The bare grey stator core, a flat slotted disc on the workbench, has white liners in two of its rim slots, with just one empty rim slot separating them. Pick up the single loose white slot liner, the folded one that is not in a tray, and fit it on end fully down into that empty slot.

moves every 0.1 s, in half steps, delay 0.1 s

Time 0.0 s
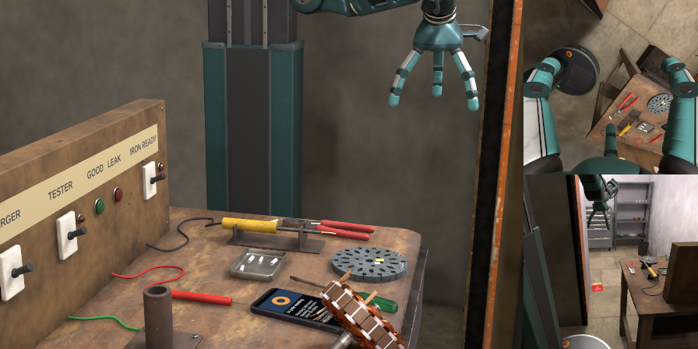C516 R585566601500600500472500404148t500416653i573542653m427542653e528516625

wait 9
R500500500499500499500
R496498499494498492500t500506500i495497500m505497500
R489496500488494480500t500512500i490494500m510494500
R476494499477488469500i490494500m510494500
R466488498467480459500t500509500i491495500m509495500
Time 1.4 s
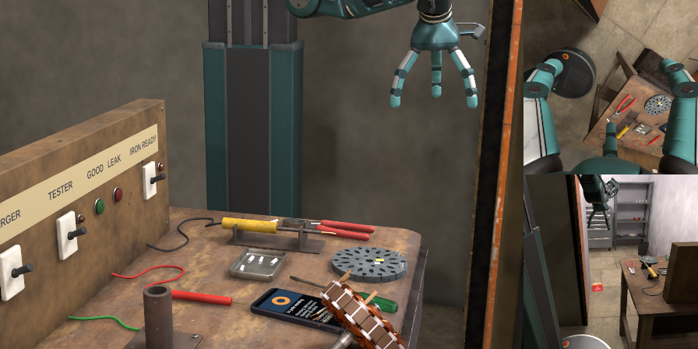C516 R584566601506600496474498404140t500422653i568539653m432539653e525520627

R450484493454472455500t500506500i491495500m509495500
R436478491446464458500t500505500i491495500m509495500
R425476488440458467500t500505500i491495500m509495500
R418474484439454474500t500507500i491495500m509495500
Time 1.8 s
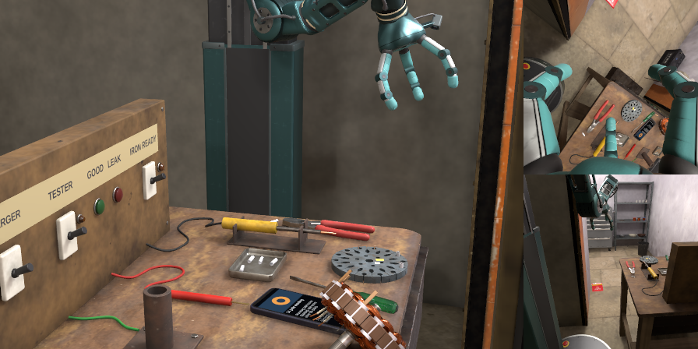C516 R575563599538588472488474404115t500432653i556532653m444532653e506533639

R411474480436450485500t500508500i490495500m509495500
R405474477435448495500t500508500i490494500m510494500
R402476477436448505500t500508500i490494500m510494500
R401478476438448512500t500508500i490494495m510494496
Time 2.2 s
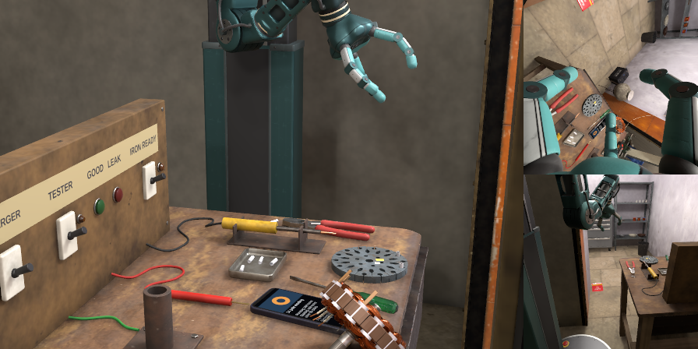C516 R558557595561565455513435425093t500441653i546526653m454526653e488539653

R401480476439448522500t500508499i490494490m510494490
R404484476442448530500t500508499i490494486m510494486
R411488477447448537500t500511496i490494488m510494488
R419490477451448542500t500512492i490494493m510494493
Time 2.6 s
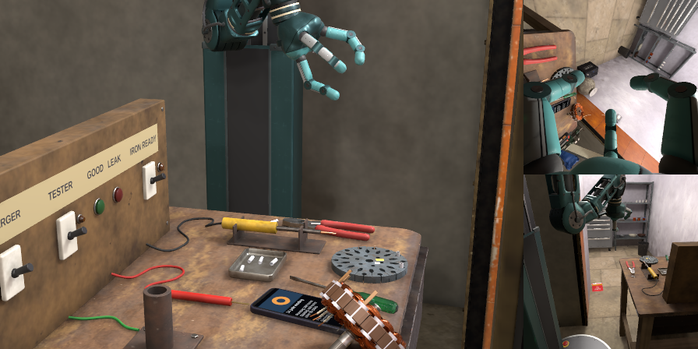C516 R537552591571555455544416468066t500450652i532519644m468519644e481539663

R428494477458446546500t500511489i491495497m509495497
R435498478462444550500t500512488i491495499m508495499
R445500479468444553500t500511491i493496499
R453500482474442553500t500509495m505497499
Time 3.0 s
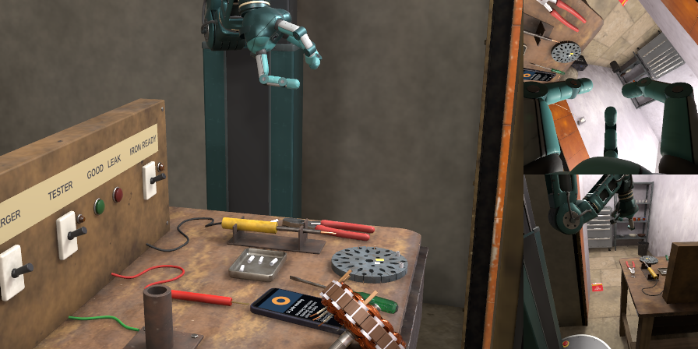C516 R522551587568564464572432515039t500465641i521512637m478512637e481539663

R460502486481442554500t500506499i495497500m505497500
R467506488485440555500t500505500i497498500
R473510490489440557500t500504500m503498500
R479510490494438555500t500506500
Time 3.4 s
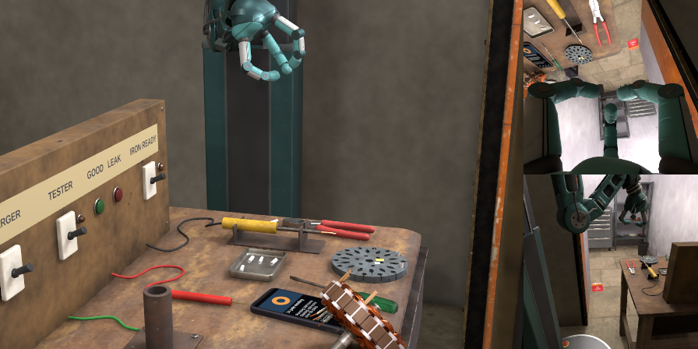C516 R513552584552583479576466555024t500475637i515509637m484509637e483539656

R484510493496438555500t500505500
R490512496501438554500t500505500
R494514497503446548500t500501499i497498499m502499498
R499512499505454538500t500504497i493496496m507496495
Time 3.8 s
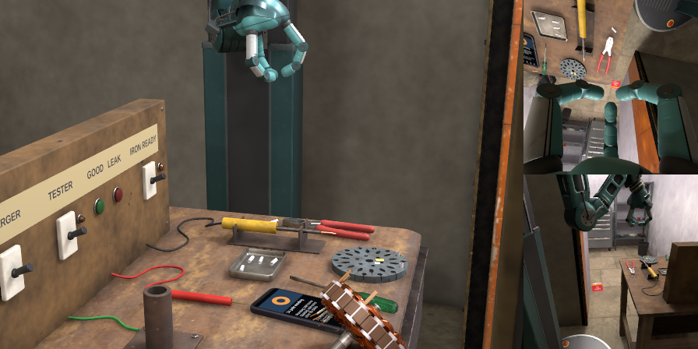C516 R508555583522597494553494585018t500481637i515508636m486508637e486539650

R500508500505466527500t500501500i500500501m499500500
R500506500504478518500t500501501i502501501
R500502500502490510500
R500500500500496503500m498501501
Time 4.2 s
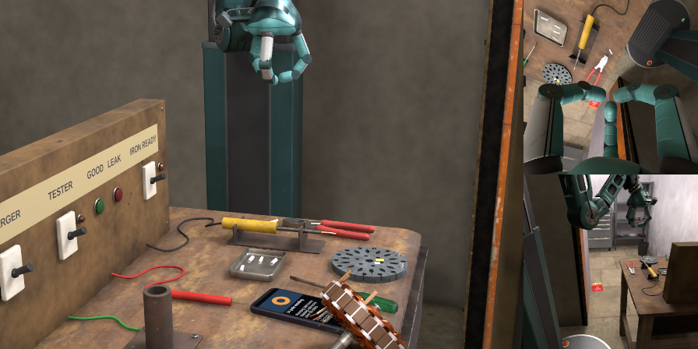C516 R507557583501600500530500595014t500483636i512507636m487507635e488538648

hold
hold
R500502500
R500506500
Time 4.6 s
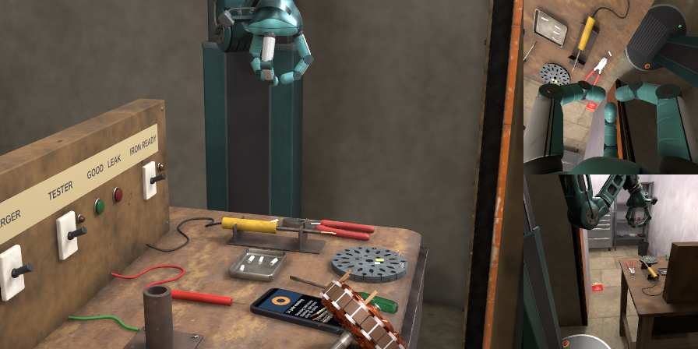C516 R507557583500600500528500596016t500483637i514508636m486508636e488538648

R500516500e500516500
R500528500e501530499
R500538500e501542499
R500546500e499544501
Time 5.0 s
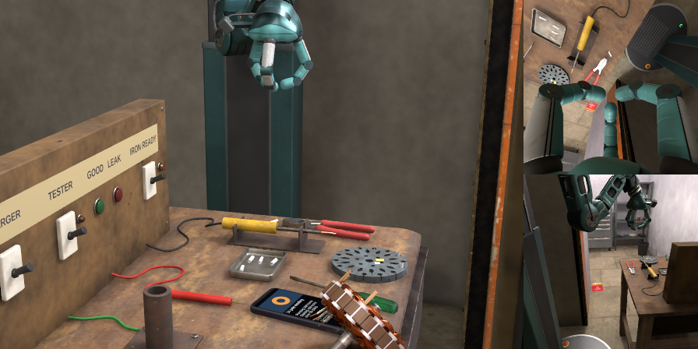C516 R507560583500600500528500596016t500483637i514508636m486508636e488541648

R500556500e497546506
R500554500e497546506
R500546500e499544501
R500542500e500544500
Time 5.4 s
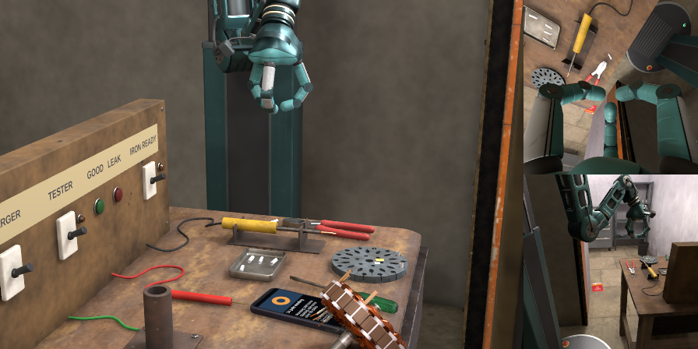C516 R507571583500600500528500596016t500483637i514508636m486508636e488550649

R500540500e501544499
R500542500e501544499
R500544500e500544500
R500546500e499544501
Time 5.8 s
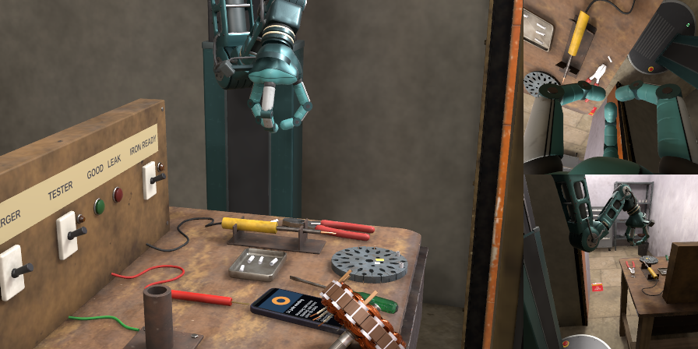C516 R507579583500600500528500596016t500483637i514508636m486508636e488559649

R500542500e500544500
R500542500e501544499
R500542500e501544499
R500544500e500544500
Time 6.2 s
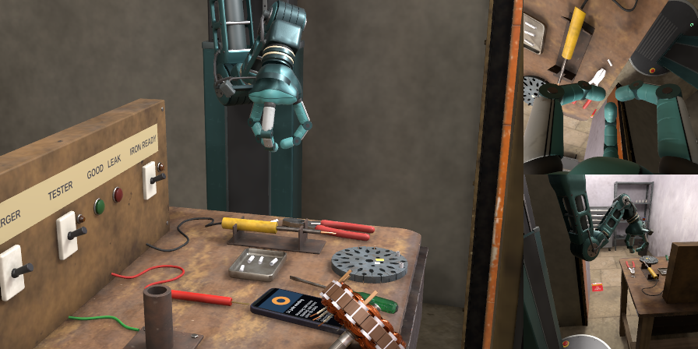C516 R507589583500600500528500596016t500483637i514508636m486508636e488568649

R500542500e500544500
R500544500e500544500
R500544500e500544500
R500544500e500544500
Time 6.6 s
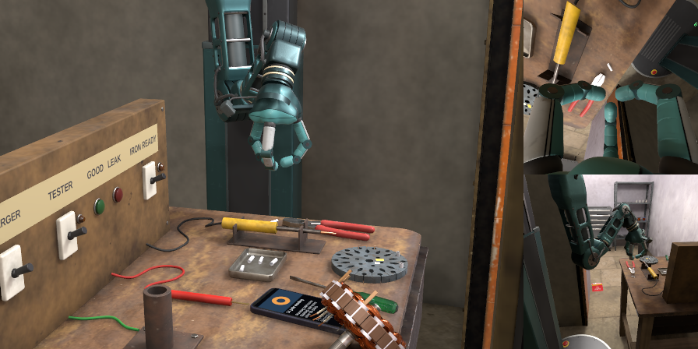C516 R507598583500600500528500596016t500483637i514508636m486508636e488578649

R500538500e501544499
R500530500e504542493
R500520500e504530493
hold
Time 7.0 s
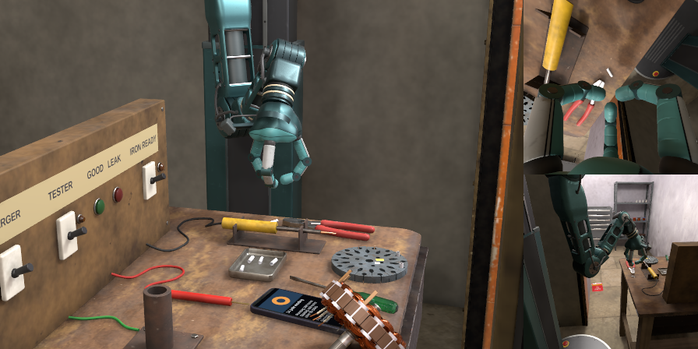C516 R507606583500600500528500596016t500483637i514508636m486508636e488586648

hold
hold
hold
hold
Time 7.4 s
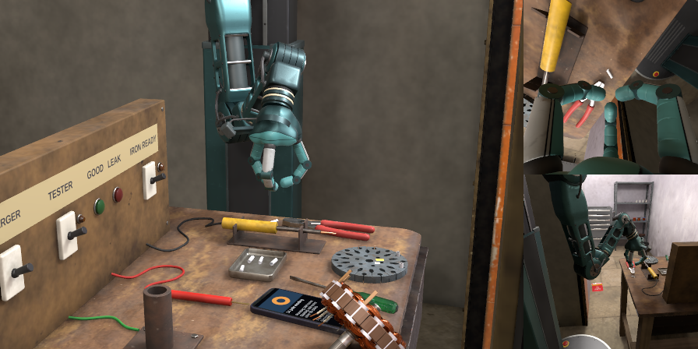C516 R507607583500600500528500596016t500483637i514508636m486508636e488588648

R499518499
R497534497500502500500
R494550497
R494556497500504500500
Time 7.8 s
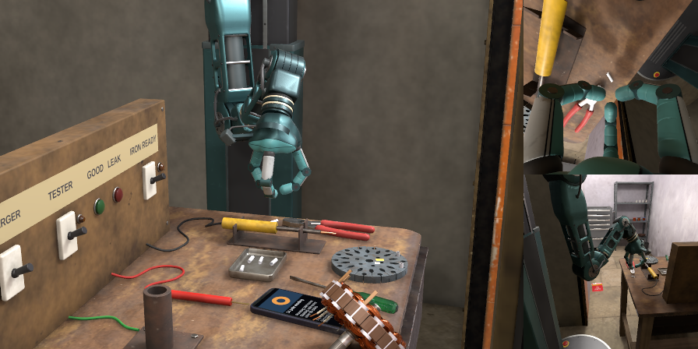C516 R507611583500600500529500596016t500483637i514508636m486508636e487588649

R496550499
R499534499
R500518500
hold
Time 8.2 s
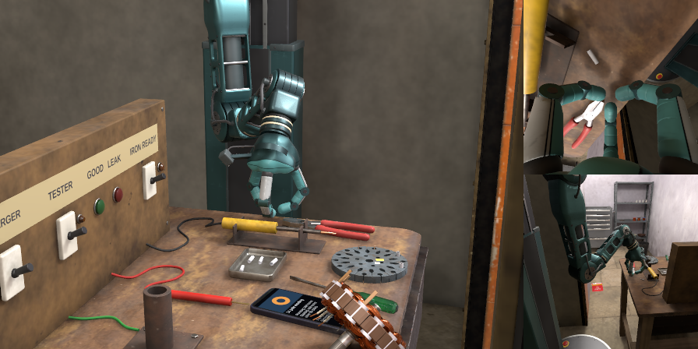C516 R506620583500600501530499595016t500483637i514508636m486508636e485589653

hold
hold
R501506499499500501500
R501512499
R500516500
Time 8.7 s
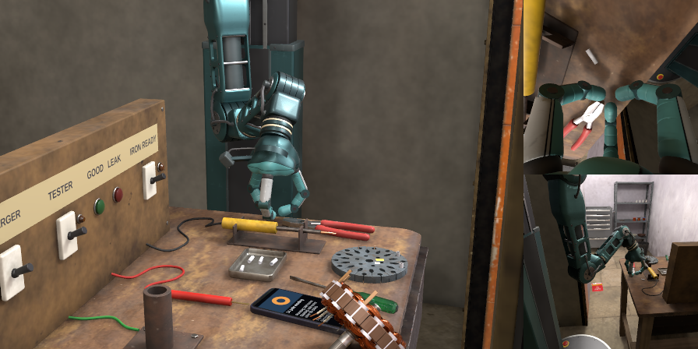C516 R506621582499600500530500595016t500483637i514508636m486508636e485589654

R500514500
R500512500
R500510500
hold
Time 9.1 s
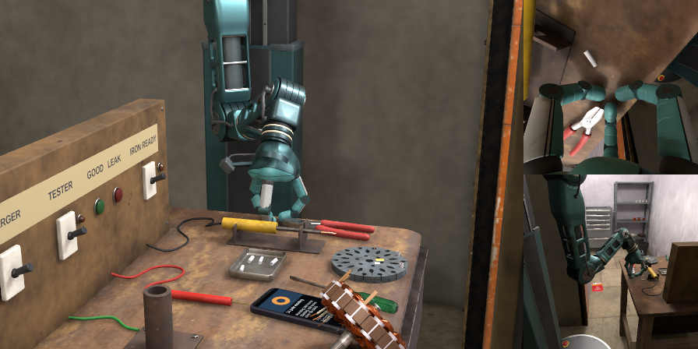C516 R506624582499600500530500595016t500483637i514508636m486508636e485589655

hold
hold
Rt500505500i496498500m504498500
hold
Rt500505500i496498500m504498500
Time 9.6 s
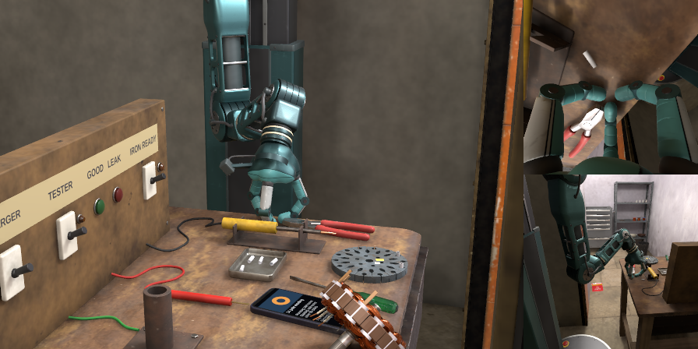C516 R506624582499600500530500595013t500485637i513507637m487508636e485589655

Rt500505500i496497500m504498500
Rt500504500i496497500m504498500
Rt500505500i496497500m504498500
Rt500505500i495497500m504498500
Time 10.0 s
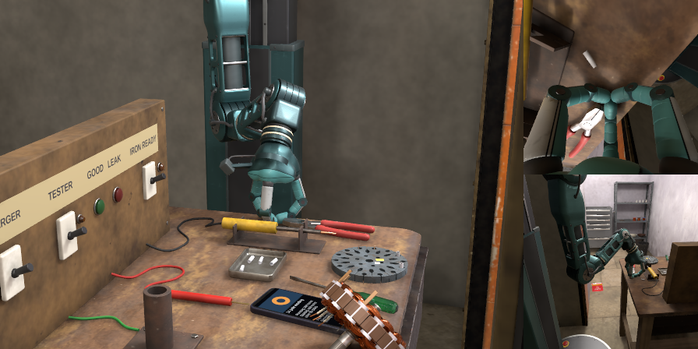C516 R506624582499600500530500595002t500491637i508505637m491505636e484589655

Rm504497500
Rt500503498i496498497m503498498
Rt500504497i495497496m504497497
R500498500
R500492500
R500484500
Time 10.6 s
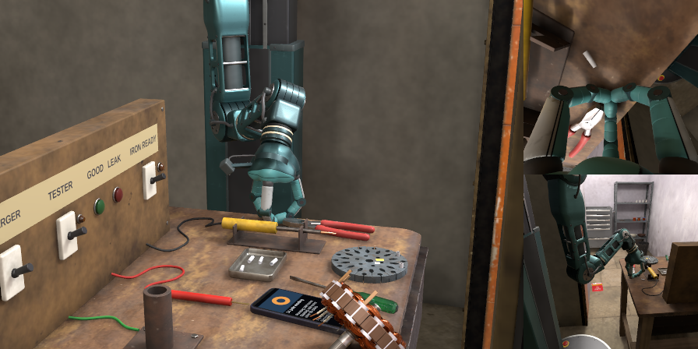C516 R506624582499600500530500595000t500493638i507504638m493504637e485589655

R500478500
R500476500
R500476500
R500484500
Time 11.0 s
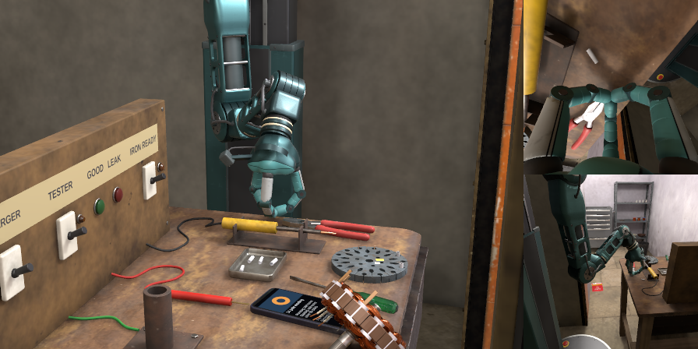C516 R506619583500600500530500595000t500493638i507504638m493504637e485589654

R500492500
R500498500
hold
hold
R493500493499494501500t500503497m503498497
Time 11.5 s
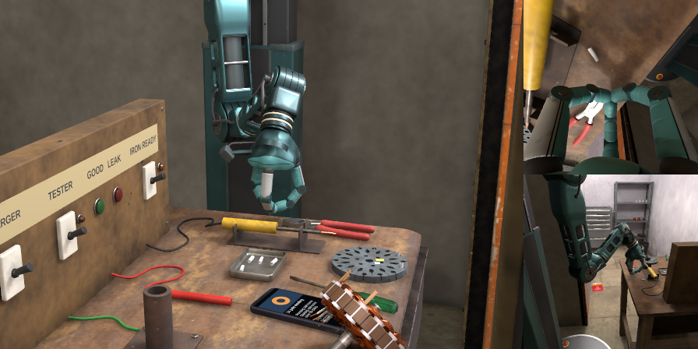C516 R506618582499600500530500595000t500493638i507504638m493504637e486589653

R484500487497486506500t500498498i500500497m499501498
R476500485497478509500t500493499i505503498m494503499
R473500482496472510500t500491500i507504499m493504500
R476502482494470511500t500493500
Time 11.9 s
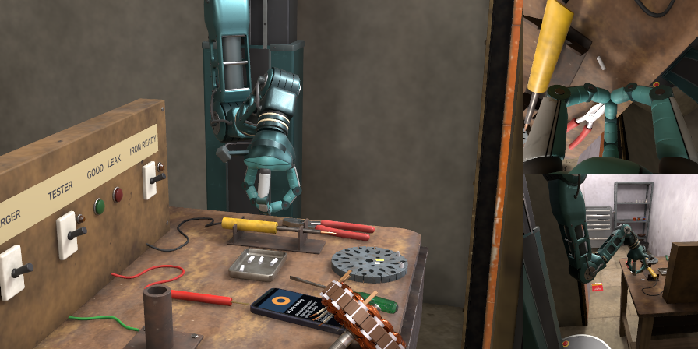C516 R503618580496600498519503598005t500489636i509505636m490506636e485589653

R479506485494468511500
R483510489494468511500
R486512492494470511500
R491512494496478507500
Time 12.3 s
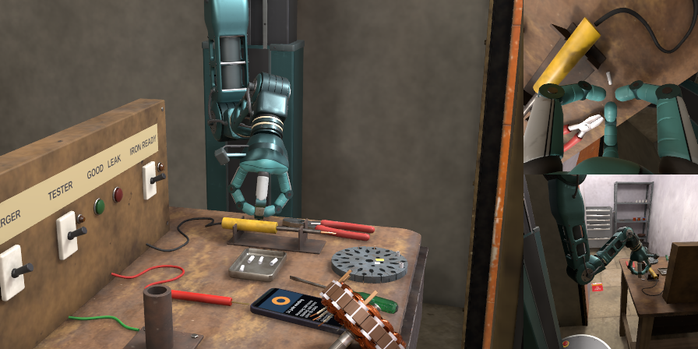C516 R499619577488599493496507600016t500483636i514508637m486508637e484589655

R496512496497488503500
R499508499499494501500
hold
hold
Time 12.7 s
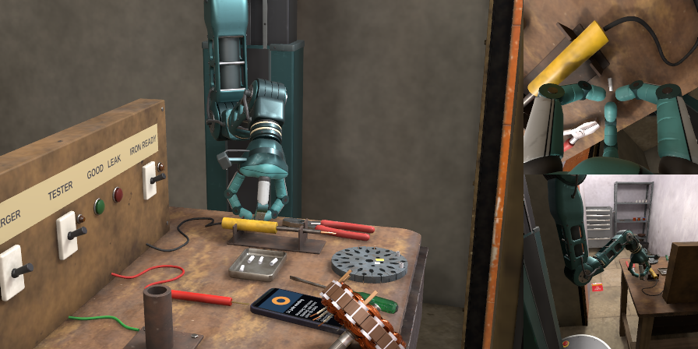C516 R498621576486599490488508599016t500483636i514508637m486508637e483589657

hold
R500504500
R500510500
R499514501
R499512501
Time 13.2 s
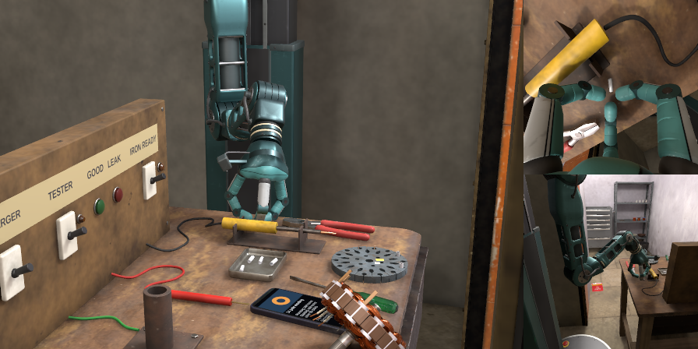C516 R498622576486599490488508599016t500483636i514508637m486508637e483589658

R500510500
R501508499
hold
R500504500
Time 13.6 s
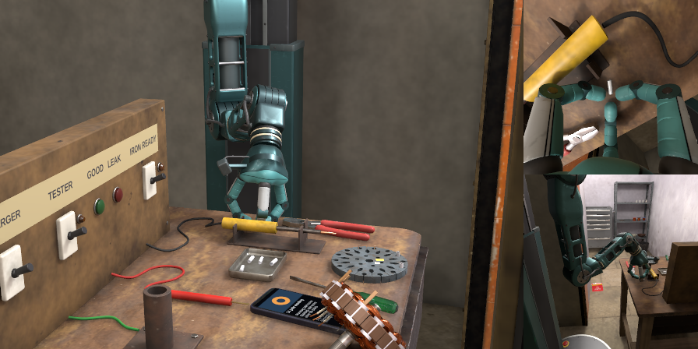C516 R498624576486599490488509599015t500483636i514508637m487508636e482589659

Rm498501501
hold
Rt500503500i497498500m501499501
R500502500499500501500t500505500i495497500m503498501
Rt500505500
Rt500505500i495497500m503498501
Rt500504500i495497500m504498501
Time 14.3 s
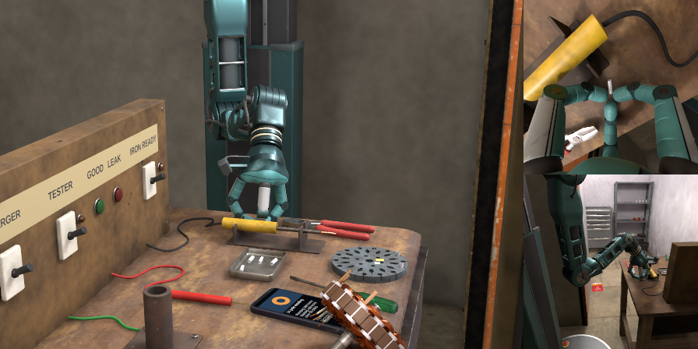C516 R498624576486598489488509599008t500487636i510506637m489506636e482589659

Rt500499500i499500500
Ri499500498m504498500
Rm504497500
Rt500504498i496498497m502499498
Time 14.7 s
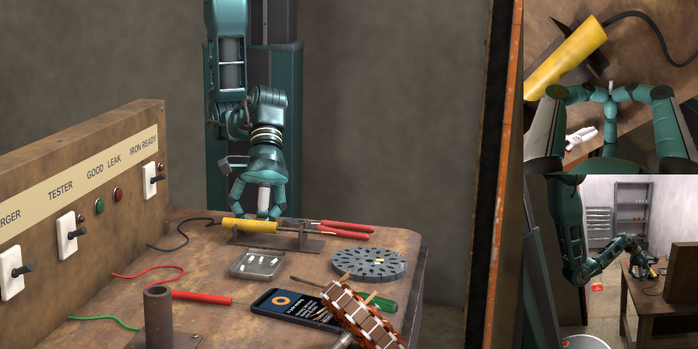C516 R498624576486598489488509599004t500488637i509505638m493504636e482589659

Rt500506497i494496496m503498497
hold
Rm501499499
Rm501499499
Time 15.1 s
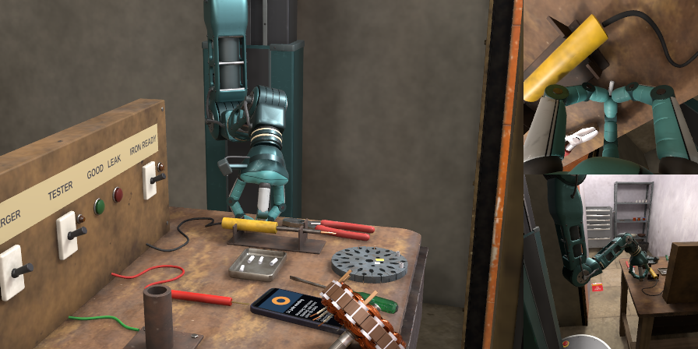C516 R498624576486598489488509599002t500488637i509505637m495503635e482589659

R500498500
R500494500
R500486500
R500480500
R500476500
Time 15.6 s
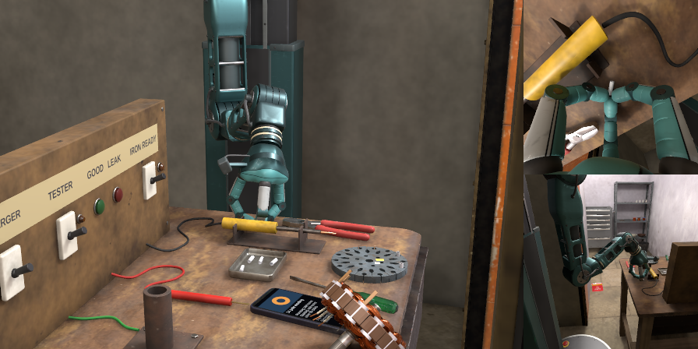C516 R498623576486598489488509599002t500488637i509505637m495503635e482589659

R501476499500502500500
R501484499
R501494501
hold
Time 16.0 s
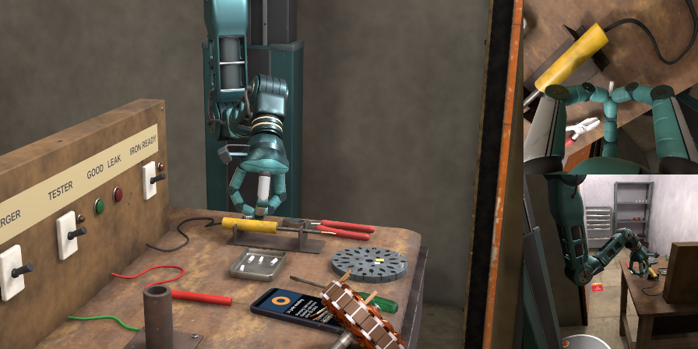C516 R498619576486598489488509599002t500488637i509505637m495503635e483589657

hold
hold
hold
R499500499
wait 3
R497486500496502496500
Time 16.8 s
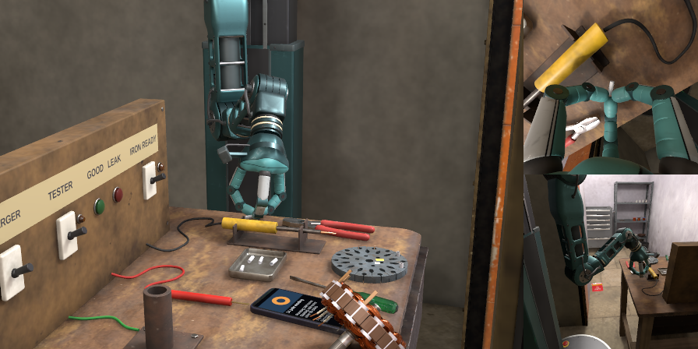C516 R498619576486598489488509599002t500488637i509505637m495503635e483589657

R497472500491508492500
R497464503487522482500
R497464503486538472500
R496462504485552463500
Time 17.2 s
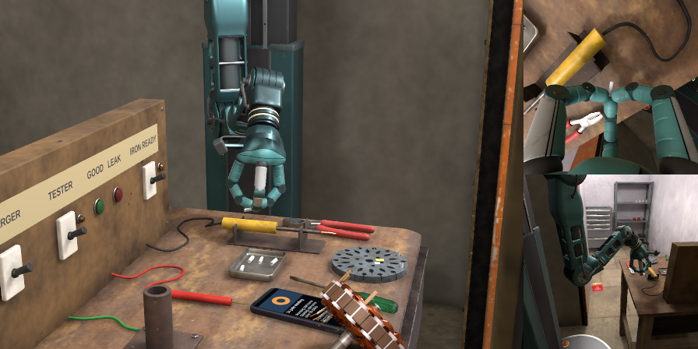C516 R497614576491598485496515599002t500488637i509505637m495503635e482589658

R497462506484558459500
R497464509483560455500
R497468509481560454500
R499472510481560454500
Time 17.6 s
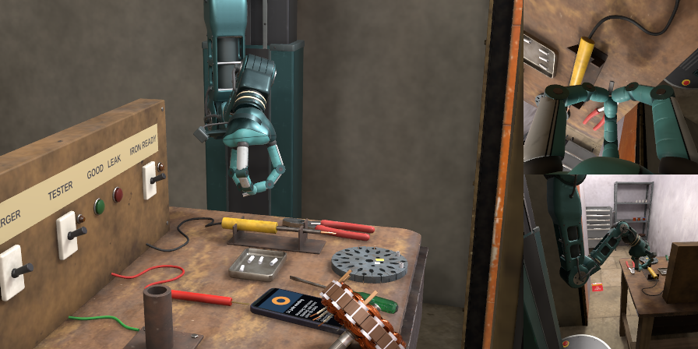C516 R497606577511596473539521590002t500488637i509505637m495503635e481589663

R500476511483560452500
R502480513483558452500
R500484514481558451500
R500490514480556452500
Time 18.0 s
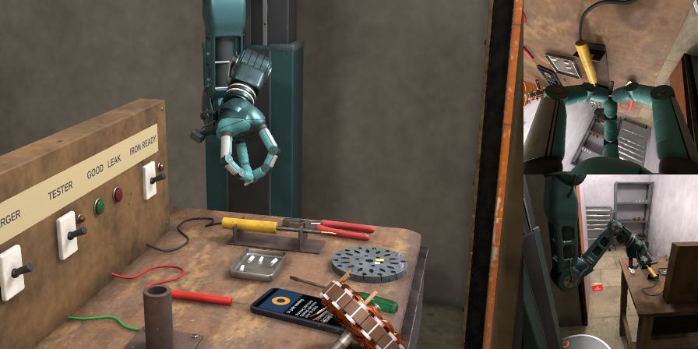C516 R498601579526584452577511562002t500488637i509505637m495503635e478589671

R502494516478556451500
R503504517478556451500
R503514517475556451500
R503526517470552454500
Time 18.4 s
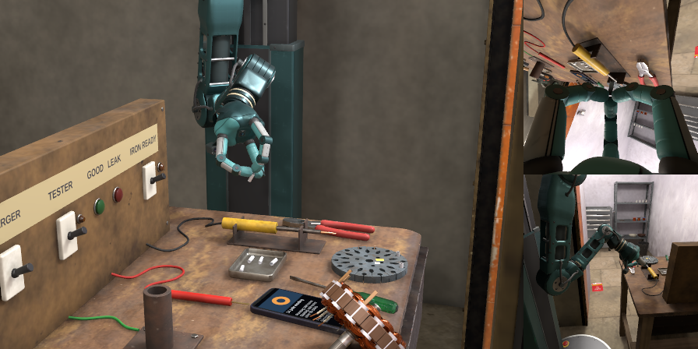C516 R498599582528565430596488527002t500488637i509505637m495503635e471586681

R503536517464548457500
R502544513461542462500
R503548508463534469500
R501544504476522482500
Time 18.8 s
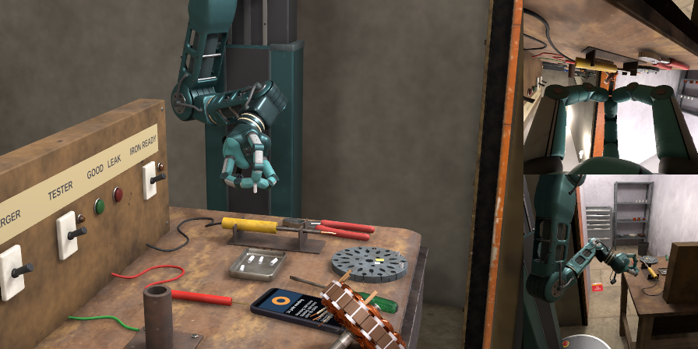C516 R498605584516539409593462501002t500488637i509505637m495503635e459583684

R501536501490510493500
R500530500499504499500
R499528501
R499524501
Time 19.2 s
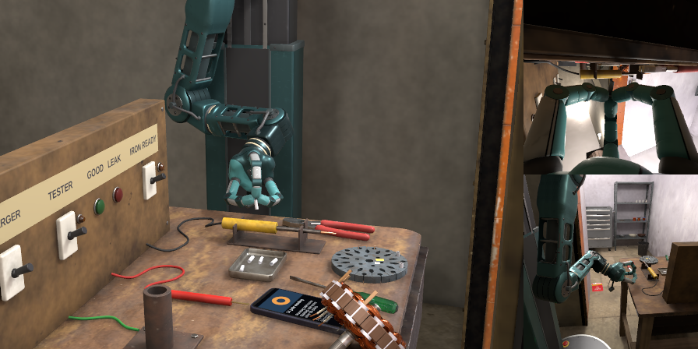C516 R498613585509527404589455496002t500488637i509505637m495503635e457583680

R500520500501500501500
R501512499
R500508500
R500504500
